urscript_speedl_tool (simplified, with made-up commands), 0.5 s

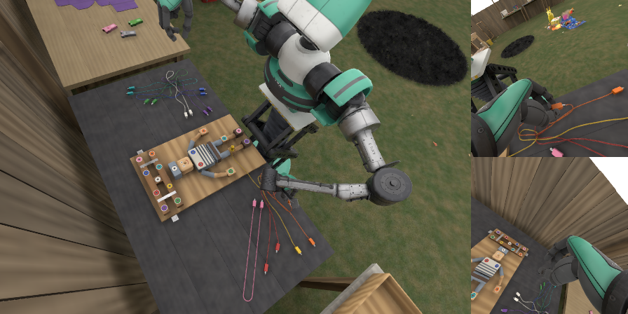R -110 415 592, 0 100 0, -84 0 -55, 8, tips 22 31 125, 21 63 125, 5 45 116, -9 32 67, -20 34 61. L 308 841 278, 16 97 -21, -81 0 -59, 4, tips 22 -34 124, 23 -58 126, 4 -48 119, -9 -33 67, -20 -34 60. Base. Camera 928, 11 88 46, 99 -12 0

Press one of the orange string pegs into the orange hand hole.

right: speedl(in_tool([0.000, 0.000, 0.000, 0.00, 0.00, 0.00]), a=5)
right: rq_move(233)
right: set_thumb([0.000, 0.000, 0.000])
right: set_index([0.000, 0.000, 0.000])
right: set_middle([0.000, 0.000, 0.000])
right: set_ring([0.000, 0.000, 0.000])
right: set_little([0.000, 0.000, 0.000])
left: speedl(in_tool([-0.251, 0.047, -0.058, 0.00, -0.59, -0.04]), a=5)
left: rq_move(255)
left: set_thumb([0.000, 0.000, 0.000])
left: set_index([0.000, 0.000, 0.000])
left: set_middle([0.000, 0.000, 0.000])
left: set_ring([0.000, 0.000, 0.000])
left: set_little([0.000, 0.000, 0.000])
set_base([0.000, 0.000, 0.000])
